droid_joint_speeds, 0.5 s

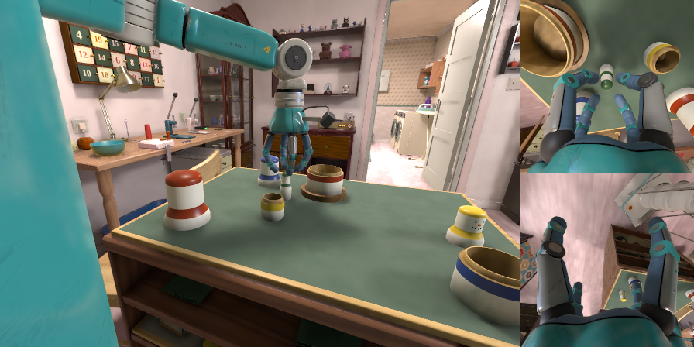R joints 95 73 -63 122 116 -98 -17, 346 -236 1239, 0 0 -100, 0 100 0, 126, tips 0 -73 123, 72 0 123, 0 72 123, -72 0 123. L joints 77 80 -84 92 -80 76 -95, 469 444 1061, 0 0 -100, -51 -86 0, 36, tips 0 25 123, 24 0 123, 0 -24 123, -24 0 123. Torso joints 561. Base. Head 54 17. Camera 131 76 1201, 56 77 -30, 81 -59 0

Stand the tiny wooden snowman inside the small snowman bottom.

[0.00, 0.00, 0.00, 0.00, 0.00, 0.00, 0.00, 0.00, 0.000, 0.000, 0.000, 0.000, 0.000, 0.000, 0.000, 0.000, 0.000, 0.000, 0.000, 0.000, -0.06, -0.03, -0.01, -0.01, -0.03, -0.07, 0.00, 0.81, 0.000, -0.014, -0.001, -0.014, 0.000, 0.000, 0.000, 0.014, 0.000, 0.014, 0.000, 0.000, 0.000, 0.000, 0.000, 0.000, 0.00, 0.00]
